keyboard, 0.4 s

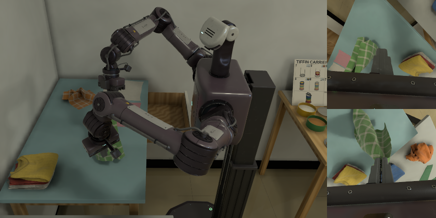R -185 700 1027, 0 96 -26, 78 -17 -60, 2. L -180 734 773, -4 93 37, -81 19 -56, 0. Base. Camera 1868, 2 57 82, 100 -4 0

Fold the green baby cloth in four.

R> r25 w1 x2 L> a1 f24 w8 i11 e7 j5 z20
